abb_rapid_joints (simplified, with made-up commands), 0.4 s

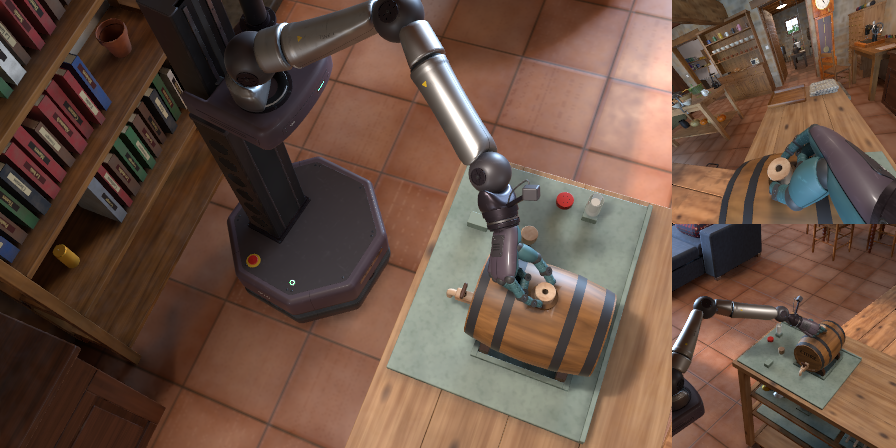R joints -26 68 -62 67 20 19 109, 815 -149 257, 80 -1 -60, -2 -100 -1, 21, tips 14 22 125, 14 71 125, 6 45 62, -10 43 56, -22 41 51. Torso joints 753. Base. Camera 892 -639 1547, -34 29 -90, 84 53 -14
MoveAbsJ [-26.0,67.7,-62.0,67.3,20.4,18.5,108.7], v10, fine, tool0;
g_MoveTo 21.2;
Set_thumb [14.3,21.9,124.6];
Set_index [14.5,70.8,125.3];
Set_middle [6.1,45.3,62.5];
Set_ring [-9.9,42.8,55.6];
Set_little [-21.8,41.4,50.9];
Set_torso [753.4];
Set_base [0.0,0.0,0.0];

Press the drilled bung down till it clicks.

MoveAbsJ [-26.8,66.2,-62.8,66.8,20.0,20.5,108.3], v50, fine, tool0;
g_MoveTo 35.6;
Set_thumb [14.3,12.2,124.7];
Set_index [14.5,81.1,125.4];
Set_middle [6.1,42.9,70.6];
Set_ring [-9.8,40.1,62.5];
Set_little [-20.9,39.4,57.5];
Set_base [-0.1,0.0,0.0];
